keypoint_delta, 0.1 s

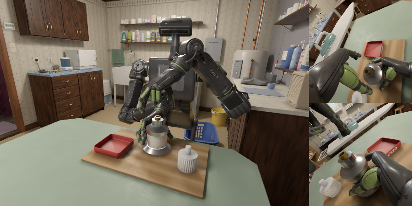R 17 301 539, 32 41 -85, -94 0 -35, 94, tips 15 -7 124, 23 101 125, 6 102 125, -10 40 66, -21 39 59. L 17 183 538, 1 100 0, 94 0 35, 96, tips 15 11 123, 24 -104 125, 6 -104 125, -10 -41 66, -21 -39 60. Base. Camera 355, 1 29 96, 100 -2 0

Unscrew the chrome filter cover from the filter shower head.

R500500500492500497508500503t500504500i500495500m500495500r500500500l500500500 L500513500t500500500i499499499m500500500r500500499l500500500
